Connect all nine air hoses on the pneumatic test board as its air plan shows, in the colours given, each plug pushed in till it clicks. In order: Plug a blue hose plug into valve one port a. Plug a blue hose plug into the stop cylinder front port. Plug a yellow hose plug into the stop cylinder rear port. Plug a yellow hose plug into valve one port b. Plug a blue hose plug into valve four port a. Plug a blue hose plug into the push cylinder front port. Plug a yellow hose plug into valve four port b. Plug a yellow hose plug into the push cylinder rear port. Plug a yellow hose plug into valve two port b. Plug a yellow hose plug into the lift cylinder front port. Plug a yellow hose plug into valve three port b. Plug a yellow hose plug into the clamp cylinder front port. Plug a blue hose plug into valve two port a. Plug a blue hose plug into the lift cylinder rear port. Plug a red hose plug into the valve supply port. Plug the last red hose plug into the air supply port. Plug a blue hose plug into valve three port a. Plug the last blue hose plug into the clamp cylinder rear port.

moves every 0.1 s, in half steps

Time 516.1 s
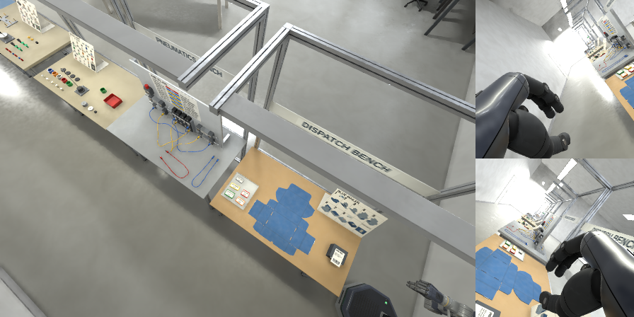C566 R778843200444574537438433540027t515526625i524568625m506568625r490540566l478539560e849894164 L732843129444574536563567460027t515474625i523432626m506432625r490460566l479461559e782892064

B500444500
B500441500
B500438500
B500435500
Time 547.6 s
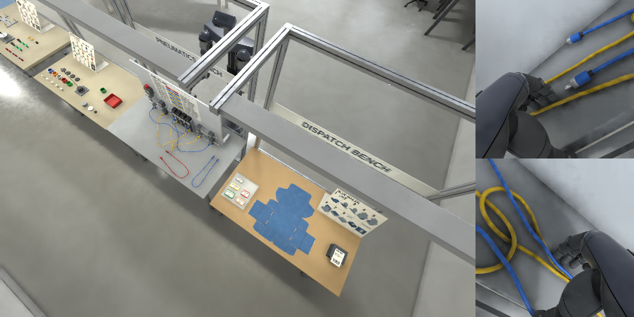C566 R383936591507599511445513417075t515502624i521592625m504592625r488592622l472594608e425895675 L448939548490598485555517582074t515498625i521409626m505408626r488408622l472407608e525897630

R511512515478500515500
R507514512475500517500 L501502502m500502500
R506516510473500518500
R506516508473500516500
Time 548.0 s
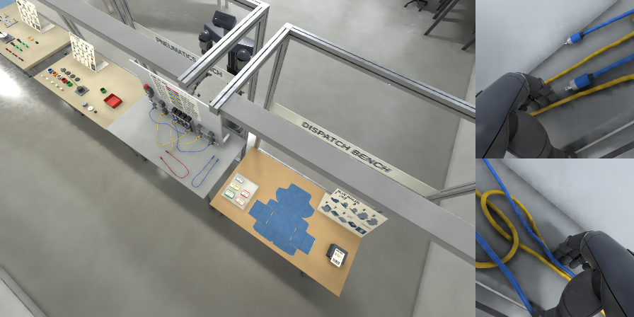C566 R383938592494599491445489417075t515502624i521593625m504591626r488592622l472594608e433897687 L448939548490598485555517582074t515498625i521409626m505408625r488408622l472407608e525897630

R504510507483500510500
Rm500501499 Lm499502500
Ri501497500
Rm500501500
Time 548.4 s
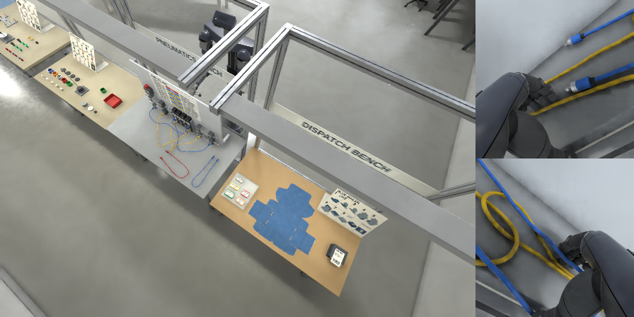C566 R384939592491599486445483418075t515502624i521593625m504592625r488592622l472594608e436898691 L448939548490598485555517582074t515498625i521409626m504408625r488408622l472407608e525897630

hold
Ri500497501
Rt501497500i500499501m500502500r500503500l500502499
R505502505t501488500i500509501m500511500r500511500l500509496
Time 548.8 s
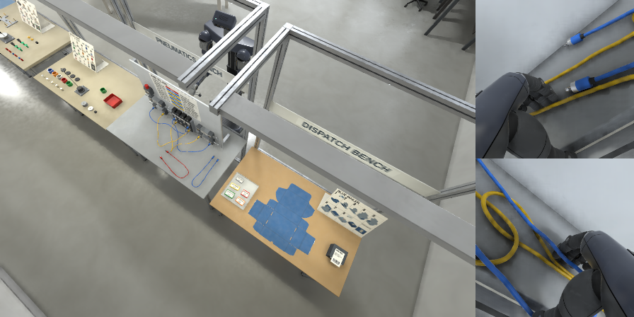C566 R383939592491599486445483418076t515501624i521593625m504592626r488593622l472594607e436898691 L448939549490598485555517582074t515498625i521409626m504408625r488408622l472407608e525897630

R509504513502500499500t501484498i500511500m500514500l500510495
R511504515t500490498i500510498l500508496
R509502513502500499500i500507497r500505500
R506500510i500506497
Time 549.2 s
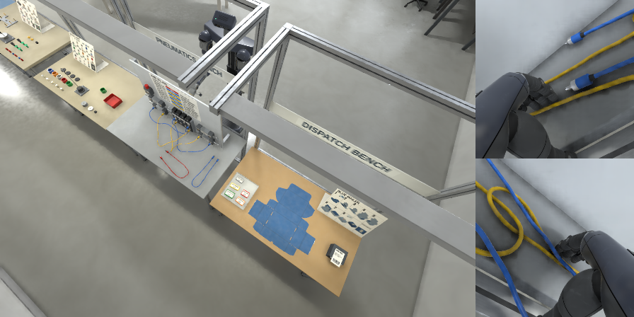C566 R385939595492599487445485418096t516488623i521607623m504607625r488605622l472604602e437897693 L448939548490598485555517582074t515498625i521409626m504408625r488408622l472407608e525897630

Ri500502499
Ri500499501
Ri500497502
hold
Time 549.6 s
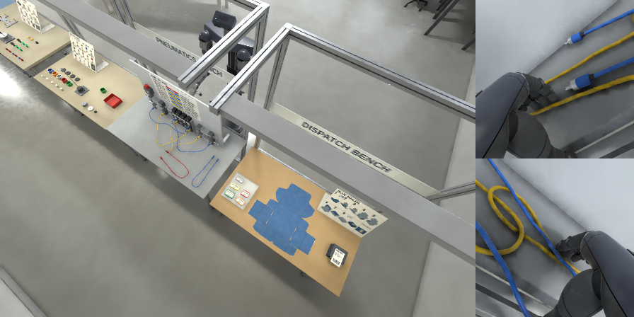C566 R385939595492599487445485418096t515487623i521608623m504607625r488606622l472604602e437897694 L448939549490598485555517582074t515498625i521409626m504408625r488408622l472407608e525897630

R502500500i500497501
hold
Ri500497501
hold
hold
Ri500497501
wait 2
Ri500497501
hold
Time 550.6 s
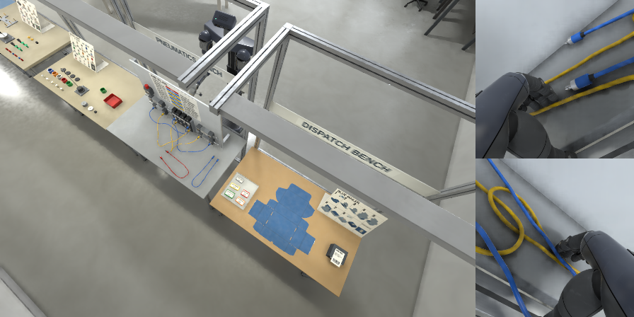C566 R386939595492599487445485418096t515487623i521606624m504607625r488606622l472604602e437897694 L448939549490598485555517582074t515498625i521409626m504408625r488408622l472407608e525897630

hold
Ri500496501
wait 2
Ri500497501 Lm500501501
Ri499495501
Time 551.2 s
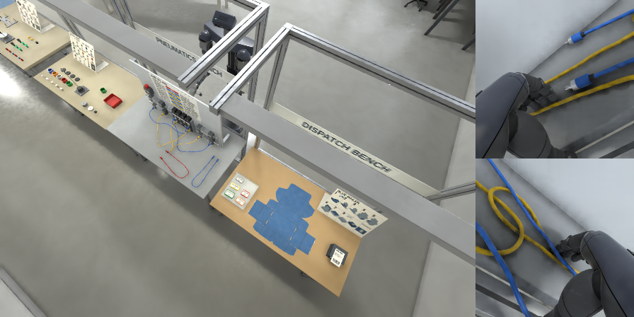C566 R386939595492599487445485418096t515487623i521605624m504607625r488606622l472604602e437897694 L448939548490598485555517582074t515498625i521409626m504408625r488408622l472407608e525897630

Ri499494502
Ri499493502
Ri500493502 Lm500501500
Ri500493502
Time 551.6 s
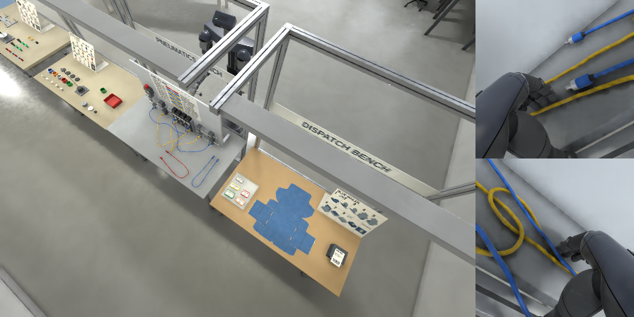C566 R386939595492599487445484418096t515487623i520602625m504607625r488606622l472604602e437897694 L448939549490598485555518582074t515498625i521409626m504408626r488408622l472407608e525897630

Ri500493502
Ri500493502
hold
Lm500501500
Ri500493501
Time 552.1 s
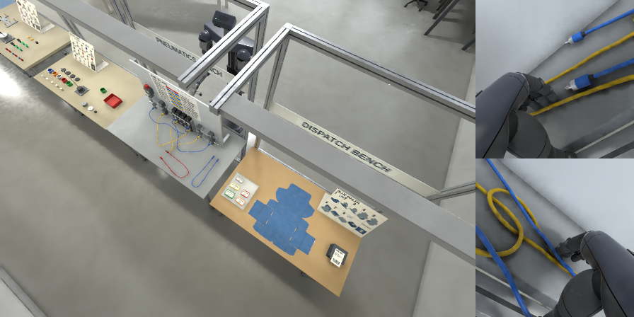C566 R385939595492599487445484418096t515487623i521601626m504607625r488606622l472604602e437897694 L448939549490598485555517582074t515498625i521409626m504408625r488408622l472407608e525897630

hold
Ri500494501
R501506504500500502500
R503508505495500505500
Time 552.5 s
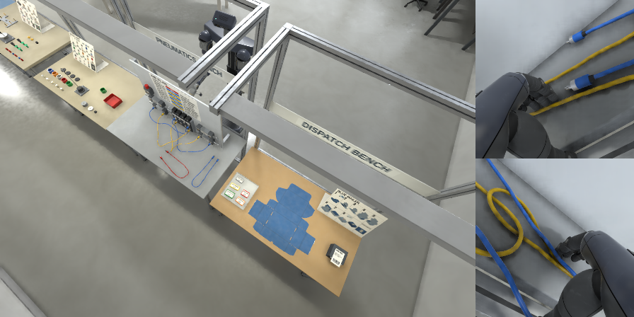C566 R385939595490598485445482418096t516487623i521598626m504607625r488606622l472604602e437897694 L448939548490598485555517582074t515498625i521409626m504408625r488408622l472407608e525897630

R505508505i500495502
R503506505498500501500
Lm500501500
Ri500494501
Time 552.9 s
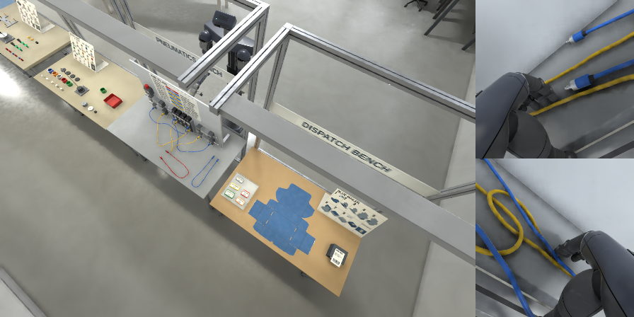C566 R386939595488598483446479419096t516487623i521599626m504607625r488606622l472604602e438897696 L448939549490598486555517582074t515498625i521409626m504408625r488408622l472407608e525897630

Ri500496501
Ri500498500
R502504500t499511502i500501500m500492500r500493500l500495503
R499504498500500500500i500503499m500488500r500488500l500491505
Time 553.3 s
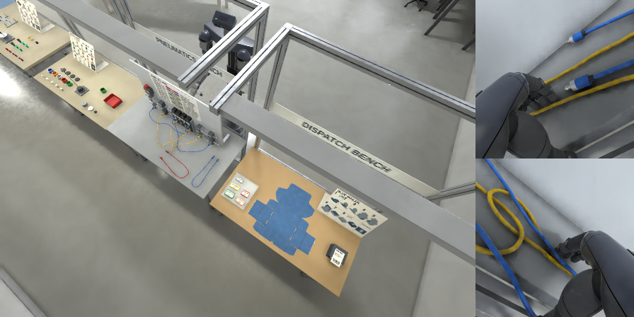C566 R385940595489598483445479419094t515492624i521601626m504602625r488603622l472602604e438897696 L448939549490598486555517582074t515498625i521409626m504408625r488408622l472407608e525897630

R496502493495500503500t500510501i500503499m500489499r500489500l500491504
R494500490495500503500t500506500i500503499m500495500r500496500l500496502
R496500493495500503500t500505500m500495500r500496500l500498501
R497500495t500506501i501500500m500498501r500499500
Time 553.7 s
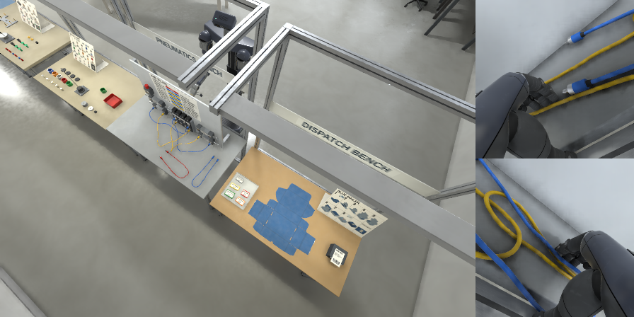C566 R384940593487597480446476419084t515500624i521602626m504595625r488595622l472596607e438897696 L448939549490598486555517582074t515498625i521409626m504408625r488408622l472407608e525897630

Rt501511501i500495501m500496500r500498500
Rt501516501i500492502m500495500
hold
Rt501512500i500496500r500499500l500499500
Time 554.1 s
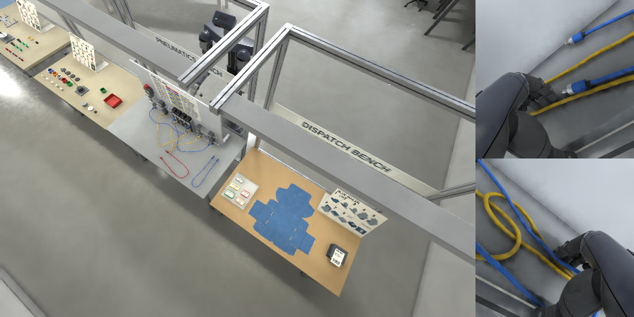C566 R384940593486597479446475420072t515506625i521596627m504591625r488593622l472594607e438897696 L448939549490598486555517582074t515498625i521409626m504408625r488408622l472407608e525897630

Rm500497500
Ri500497500r500499500
Rr500499500
hold
R497502495t501512499 Lm499502501
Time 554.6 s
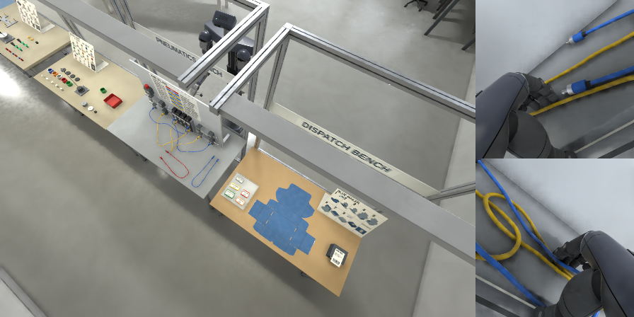C566 R384940593486597479446474420070t515506625i521594627m504590625r488592622l472593607e438897696 L448939549490598486555517582074t515498625i521409626m504408625r488408622l472407608e525897630

R496502493500500500500
Ri500498499m500499500r500499500l500499501
Rt501514500i500498499m500499500r500498500
Ri500498499l500498501
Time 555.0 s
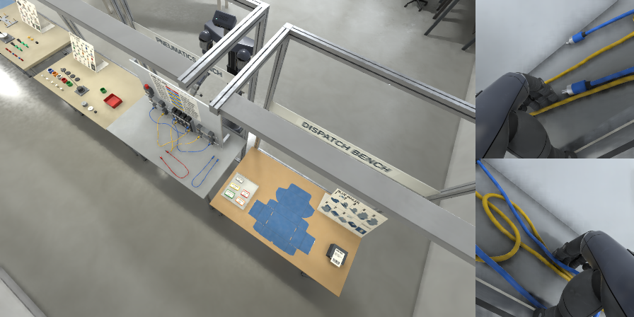C566 R384940592486597478446474420071t515504624i521592628m504588625r488591622l472593608e438897695 L448939549490598485555517582074t515498625i521409626m504408626r488408622l472407608e525897630

Rt501514500i500499499
R500502500500500502500t501515500i500499499m500499500 L503502503500500500500t500495500i500505500m500507500r500507500l501506501
R506500510497500503500i500498499 L509504513495500505500t500489500i500510500m500512500r500512500l501510501
R510500517495500505500i500498499 L514502520492500506500l500507501
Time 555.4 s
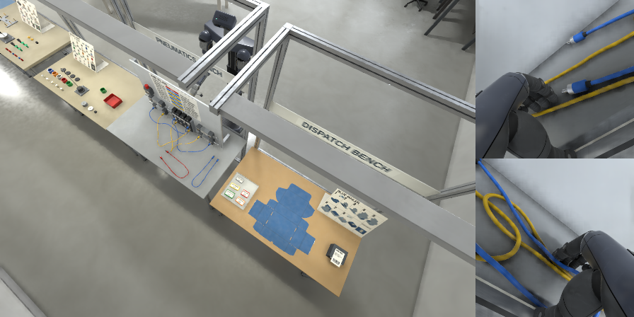C566 R384940593485596477447472420067t515507625i521592628m504588625r488590622l472591608e439897697 L449939549489598483555520581066t515493625i521413626m504411626r487413622l473413609e526897633

R507498512495500503500t501513499i500498499m500499500r499499500 L511502515495500503500t500498500i500499500m500501500r500503500l500501500
Rt500511499i500498498m500497500r499498500l500498501 Lt500493499i500502499m501503499r500503500l500503500
Rt500509499i500498498m500496500r500496500l500497501 Lt501488499i500506499m501504499r500503500l500504500
Rt500509499i500497498m500496500r500496500l500496501 Lt501486498i500509499m500506499l500504500
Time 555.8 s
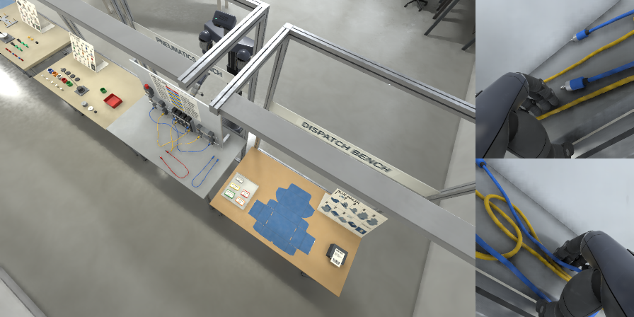C566 R385940595483595475447470421057t516515624i520588628m504586625r487589622l472590609e440897699 L450939551487597481555523581055t515486624i521417625m504415625r487418622l473417609e526897637

Rt500510499i500496499m500495500r500495500l500496500 L500500502t501488498i500508499m500507499r500505500l500504500
R500498500t500512498i500495499m500495500r500495500l500496499 L501502504500500500500t499504500i500503500m500503500l500504500
R504498507493500504500m500494500r500496500 L507502512490500506500i500504501m500510501r500505500l500505500
R511498515488500507500t501513498i500496499r500496500l500498498 L512502517485500511500i500504501r500505500l500505500
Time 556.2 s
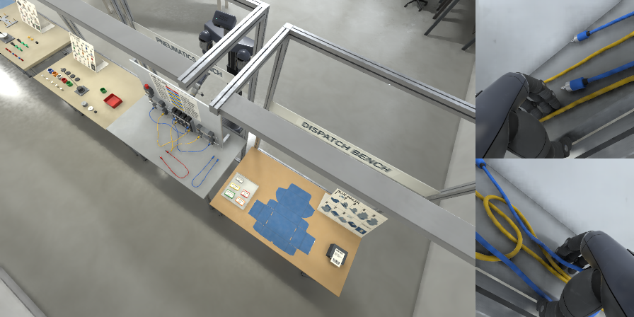C566 R385940595483595475447469421052t515516624i520584626m504583625r487583622l473583611e441897700 L450939551487597480554524580043t515480624i521423625m504421625r487423622l473422609e527897640

R509496513490500506500t501513498i500495499m500493499r500496500l500497499 L510502517490500508500i500504500m500505500r500505500l500504500
Rt501511499i500494500m500494500r500495500l500495500 L506502510495500503500r500504500l500504500
Rt500509499i500494500m500494500r500494500l500495500 Lt501494500i500503499m500501499r500504500l500504500
Rt500508499i500495500m500495500r500494500l500495500 Lt501488499i500505499m500503499
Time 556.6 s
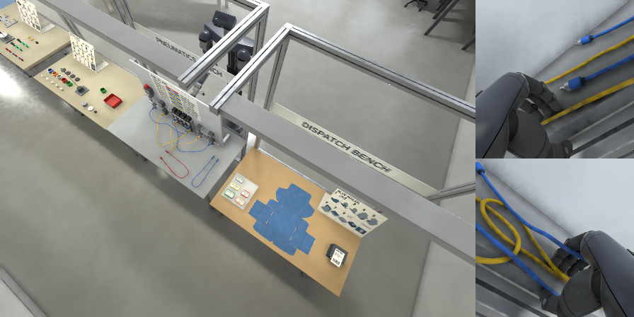C566 R387940597480593470448464423033t516527623i520578625m504574625r487577622l473578609e443896703 L452939554482595473553532578041t515483624i521427625m504426625r487429622l472428609e527896645

Rt500510498i500495499m500495499r500495500l500495500 Lt501485498i500507499m500504499
Ri500495500m500495500r500496500l500496500 L500500500t501488498i500506499m500505499r500503500l500502500
Rt501511498i500496500r500497500l500497500 Lt500491498i500506499m500505500r500504500l500503500
Rm500496500r500497500l500498500 Lt500494499i500506499m500504500r500505500l500504500
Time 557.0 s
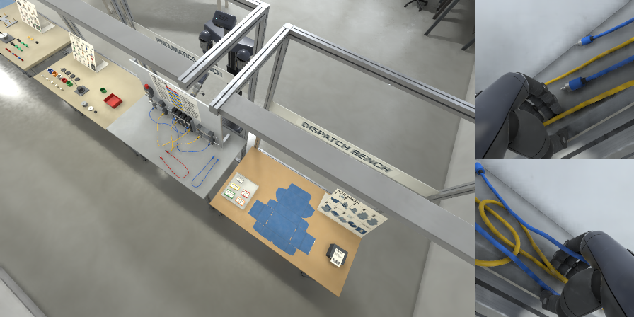C566 R387939597480593470448463423029t515527624i520572625m504571625r487571622l472573609e443896703 L452939553482595473553533578022t516469622i521433624m504431624r487432622l472431609e527896645

R501500504495500505500t501513497i500497499m500495499r500497500l500498500 L503502505493500504500m500503500
R504502509487500509500i500497499m500494499l500497500 L508504510483500512500t500494499i500505500m500504500r500503500l500503500
R505500512481500512500t501513497r500498500 L511504515478500515500t500494499i500505500m500504500r500503500l500503500
R507500512480500514500i500498500r500498500l500498500 L511504515475500517500t500497500i500503500r500503500l500503500
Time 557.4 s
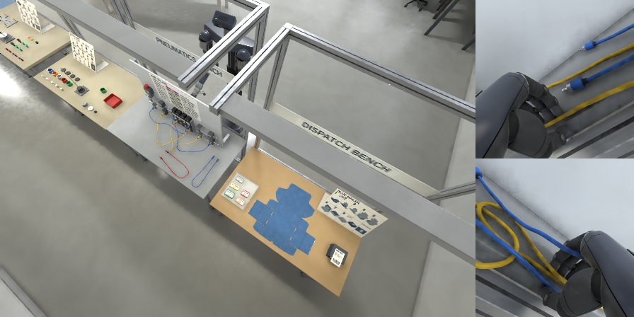C566 R387939598474589462451454426019t516534622i520570624m504566624r487568622l472570609e447895706 L452939555475590463550544574013t516464622i521437624m504435624r487436622l472435609e528895652

R508500508485500509500t500508498i500497500m500497500r500498500l500498500 L507504512483500512500i500503500m500503500r500504500l500504500
Rt499500500i501500500m500499500r500498500l500498500 Lt500499500i500504499r500504500
Rt499497501r500498500l500497500 L501502502498500501500t499504503i500501501m500502501r500500499l500499500
Rm500499500r500497500 Lt499503501i500499500m500499500r500502500l500501500
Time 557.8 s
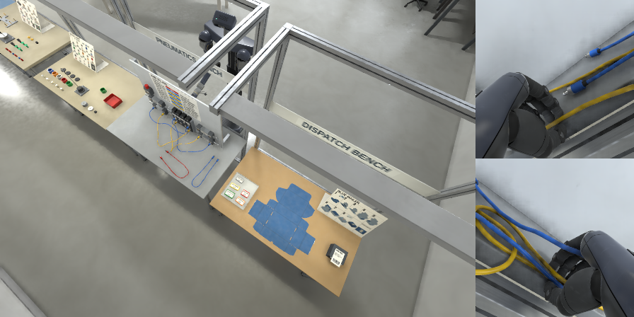C566 R388939599471585456453448429013t515538622i521569624m504564624r487565622l472567609e451894707 L453939555470585456548553570010t516464622i521439624m504438625r487439622l472438609e527893656

Rt500500501i500499500r500498500 Lt499506502i500498501m500499501r500499500l500499500
Rt501502500 Lt500499500i500501500m500501500r500504500l500503500
Rt500496502i500497501m500498501r500498500l500498500 Lt501493499i500504500m500503500
Rt500495502m500502501r500499500l500499500 Lt500500501i500501500m500501500r500499500l501498500
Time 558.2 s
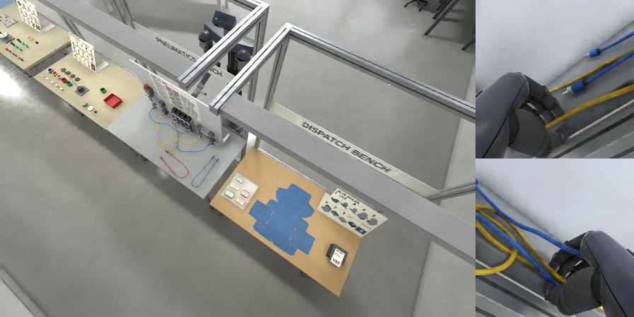C566 R388939599471585456453448429014t516537623i521568625m504563624r487564622l472566609e451894707 L453939556470585456548553570012t515465624i521439625m504438625r487439622l472440609e526893657

Rt500501500i500499500m500500501 Lm500501500
Rt500498500i500498500m500498500r500499500l500499500 Lt499505501
Ri500495500 Lt500502500l500499500
Ri500496500m500498500
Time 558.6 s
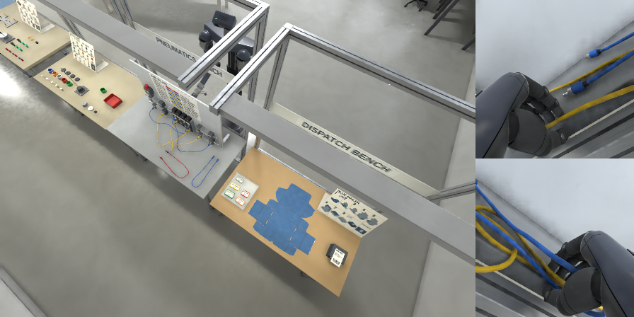C566 R388939599471585456453448429015t515535624i521567625m504563625r487563622l472564609e451894707 L453939556470585456548553570014t515467625i521438625m504438625r487438622l473436609e527893657

Ri500495500 Lr501500499
Rt500504499i500499499r500496500l500497500
Rt500507499i500498499m500498499
Rl500497500
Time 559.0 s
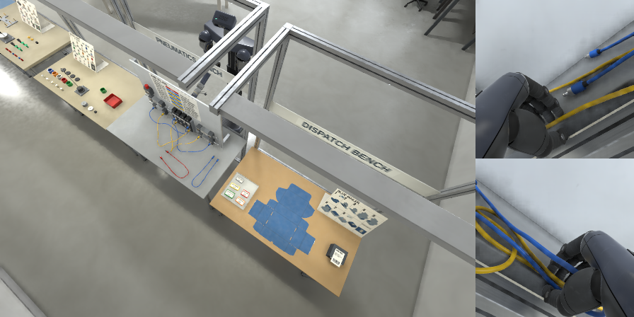C566 R388939599471585456453448429012t515536623i521563625m504562625r487561622l472562609e451894707 L453939556470585456548553570014t515468624i521438625m504438625r488438621l473436609e527893657

Rt501505499i500498500m500497499r500497499 Lr499501500
Rt501505498i500497499m500497499r500497499l501499500
Rt500494502i500499501m500500501r500501499l501503500 Lm500502500
Rt500492502i500499501r500502499 Lr500500501
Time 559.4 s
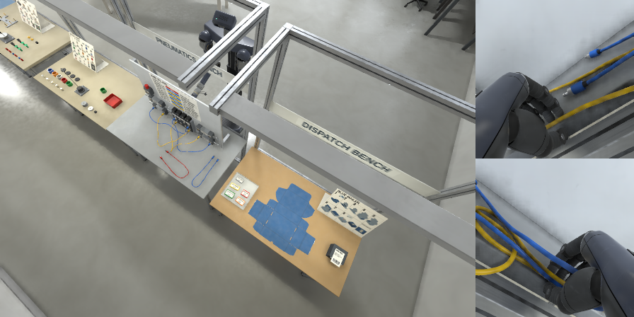C566 R388939599471585456453448429008t515538623i521562625m504561625r487560622l472560609e451894707 L453939556470585456548553570014t515468624i521438625m504438625r487438621l473436609e527893657

Rt500491502l500503500
Rt500497500
Rt500501500
Rr500500501
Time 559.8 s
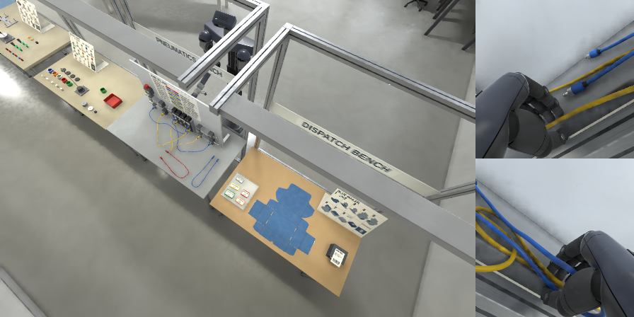C566 R388939599471585456453448429016t515531625i521562626m504562626r487562621l473564609e451894707 L453939556470585456548553570014t515468624i521438625m504438626r487438622l473436609e527893657

Rm500500499
Ri499498499
Lm500502499
Lr500501499
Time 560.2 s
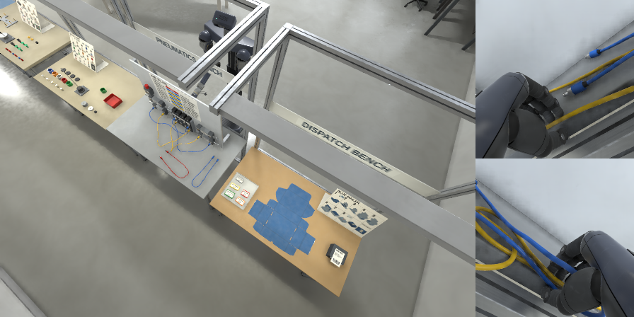C566 R388939599471585456452448429014t515532625i521562626m504562625r487562622l473564609e451894707 L453939556470585456548553570014t515468624i521438625m504438626r487438622l473436609e527893657

hold
hold
Rm500499501r500500499 Lm500503499
hold
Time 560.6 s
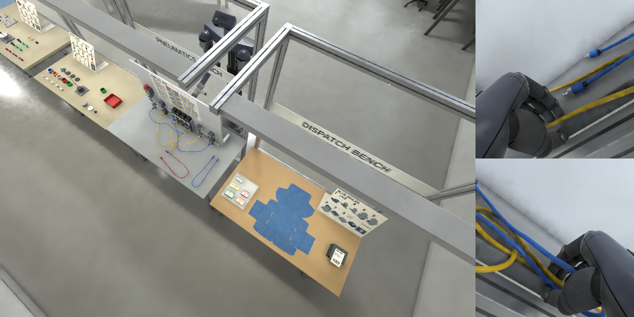C566 R388939599471585456452448429014t515532625i520561625m504562625r487562622l473564609e451894707 L453939556470585456548553570014t515468624i521438625m504438625r487438621l473436609e526893657

hold
Ri501499500
Rm501499500r500500501
hold
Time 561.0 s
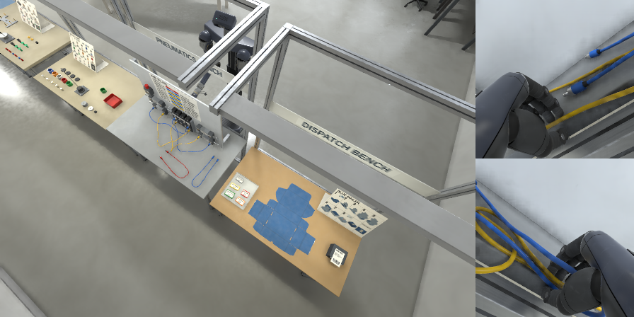C566 R388939599471585456453448429014t515532625i521561625m504561626r487562621l473564609e451894707 L453939556470585456548553570014t515468624i521438625m504439625r487438621l473436609e527893657

Lm500503500r501500501
hold
Rm500499500
hold
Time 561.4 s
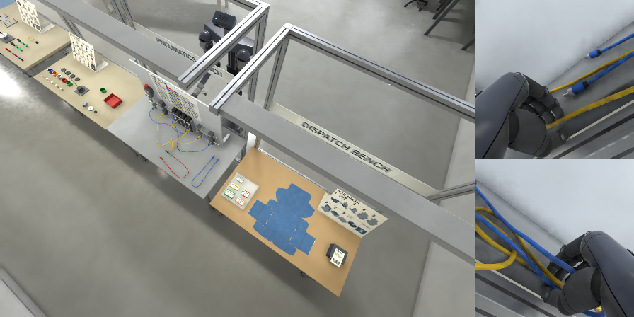C566 R388939599471585456452448429014t515532625i521561625m505561626r487562622l473564609e451894707 L453939556470585456548553570014t515468624i521438625m504439626r488438622l473436609e527893657

R503498503t500506500i500494500m499499500r500494500l500496500 L503500503t500495500i500504500m500501499r499506500l500505500
R506492508i500495500 L506494508m500501500
R506488510t500507500i499494500r500494499l500495500 L508490510t500495500i500504500r499507499l500505500
R505492505500500502500t500507499i499492499r500493499l500495500 Lt500495500i500505500r500507499l500505500
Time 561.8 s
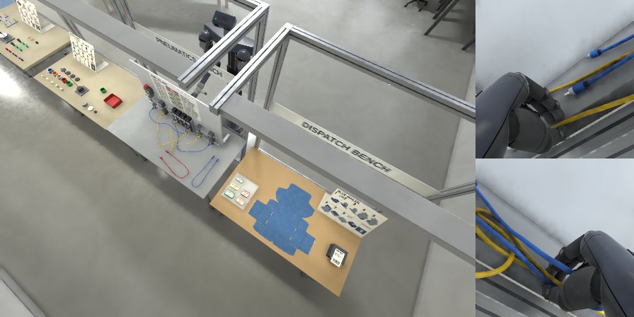C566 R389938600471585457452448429009t515535625i522559626m504561626r487557622l472560609e451893708 L454938557470585456548553570008t515464625i521442625m504440625r487443622l472441609e528893658

Rt500508499i499491499l500495500 Lt500495500r500507499l500505500
Ri500490498r500495500l500495500 Lt500494500i500505500l500505500
Rt501510497i500493497m500497499l500496500 Lt500492499i500506499r500505500l500505500
Rt502518494i499490496m500495498r501497500l500497500 Lt500492499i500507499l500505500
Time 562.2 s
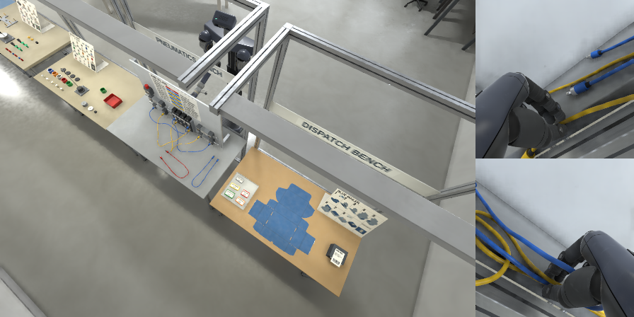C566 R389938600470585457453447429007t514535626i522555627m504560625r487552622l472554609e452893708 L454938557470585456548553570005t515462626i521444626m504440626r487450621l472447609e528893658

Rt503525491i499487495m501494498 Lt500494499i500506499m500501500r500501500l500503500
Rt503526490i499486495m501495498 Lt500488496i499507498m500503499r500499500l501499500
R501494502 L501494502t501479492i499511495m500506498l501499500
R500482500 L500482500t502473489i499514494m500507497
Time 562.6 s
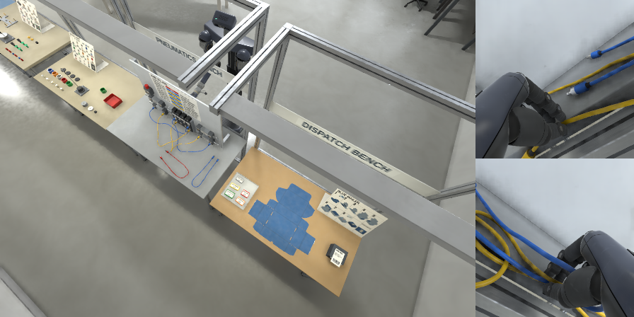C566 R389938600470585457453447429002t515538625i522554626m505555624r488551622l472552609e452893708 L454938557470585456548553570003t516462626i521445627m504442625r487451622l472449609e528893658

R499470496 L497470497
R496466491 L494466492
R493468488 L491468487
R489470485 L489470485
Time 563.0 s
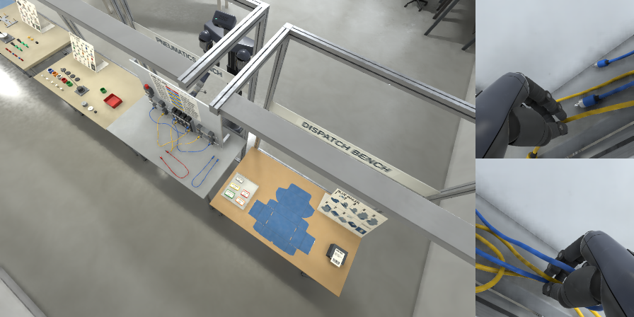C566 R388931598470585456453447429002t515538625i523554626m505555624r488551622l473552609e449894709 L452931555470585456547553570001t517461626i523444627m504445624r487451622l473449609e529893656

R489474485 L491476485
R496484491 L496484491
hold
hold
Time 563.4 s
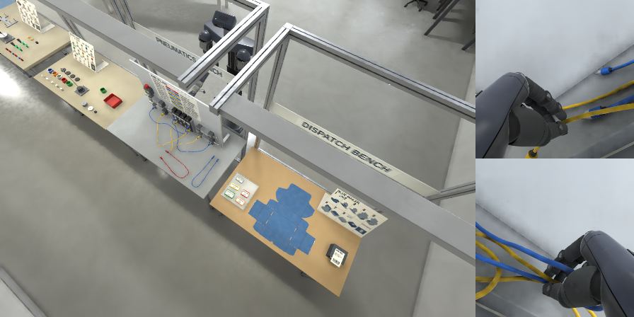C566 R386928596470585457453447429001t515538625i523554626m505555624r488551622l473552609e447895707 L451928553470585456548553570001t517461626i523444627m504445624r487451622l473449609e528894653

hold
hold
hold
L502500500
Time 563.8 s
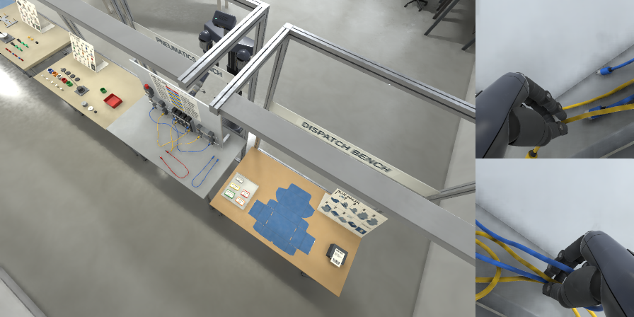C566 R386928596470585456453447429001t515538625i523554626m505555624r488551622l473552609e447895707 L451928553470585456548553570001t517461626i523444627m504445624r487451622l473449609e528894653

hold
L502500500
hold
hold
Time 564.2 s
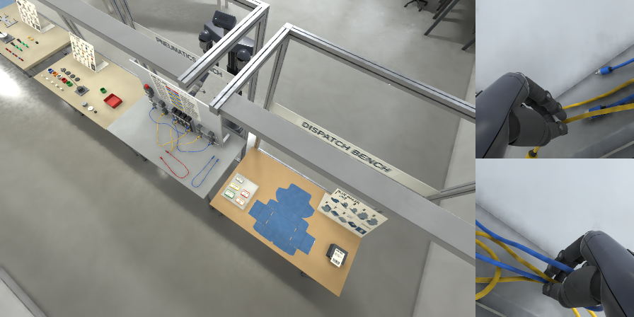C566 R386928596470585456453447429001t515538625i523554626m505555624r488551622l473552609e447895707 L451928553470585456548553570001t517461626i523444627m504445624r487451622l473449609e528894653

hold
R498496500 L500494498
R490480489500500498500 L497476487502500499500
R483462475503500497500 L492456473503500497500
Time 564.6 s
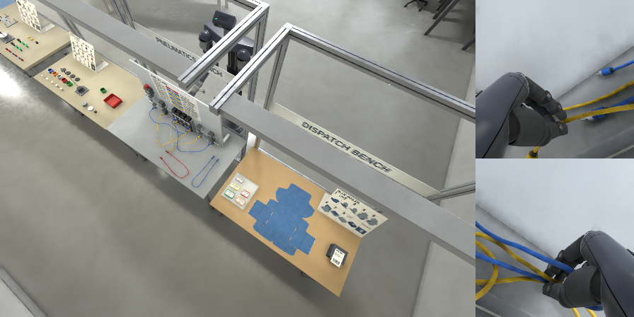C566 R386927596471585457452448429001t515538625i523554626m505555624r488551622l473552609e445895706 L451927552470585456548553570001t517461626i523444627m504445624r487451622l473449609e528895651

R479454468505500497500 L490448467505500497500
R479454468505500497500 L490448465505500497500
R480452472505500497500 L492446465
R481450479 L496446468502500499500
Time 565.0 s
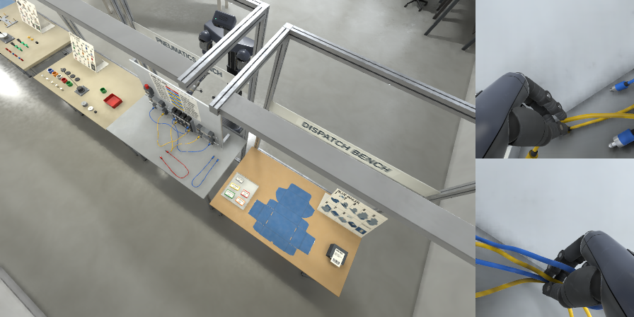C566 R380917588473588460451452427001t515538625i523554626m505555624r488551622l472552609e439897698 L448915543473587459549549572001t517461626i523444627m504445624r487451622l473449609e527897640

R483448485502500499500 L501444469502500499500
R483444494 L507444473502500499500
R485442501 L516444475
R486442505 L524446477
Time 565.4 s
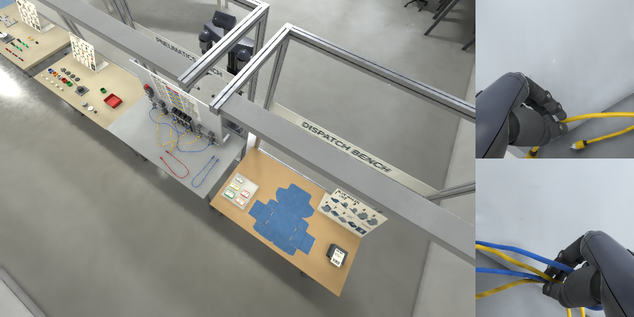C566 R377905586474588461451453427001t515538625i523554626m505555624r488551622l472552609e436898691 L450903537474588461549547573001t517461626i523444627m504445624r487451622l473449609e525898631

R488442507 L528444480
R490444508 L530444481
R490442508 L530446481e501496461
R488442507 L530448481
